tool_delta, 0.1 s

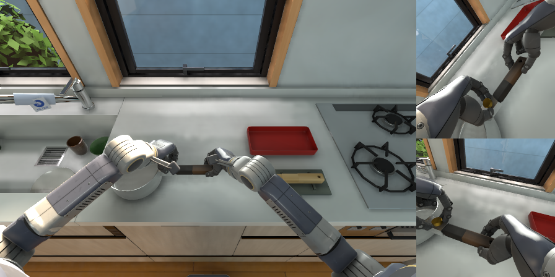R 2 608 369, -50 87 1, 1 -1 100, 22, tips 16 29 124, 24 66 125, 6 66 125, -10 43 56, -22 42 51. L -131 583 367, -1 100 0, -37 0 -93, 22, tips 16 -29 124, 24 -66 126, 6 -66 125, -10 -42 56, -22 -42 51. Base. Camera 671, 0 77 64, 100 0 0

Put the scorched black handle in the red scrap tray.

R500500500500500500485t503529489i498486496m499484493r500500500l500500500 L499501501500501548503t499502500i500498500m500499500r500500500l501501501 B500500500
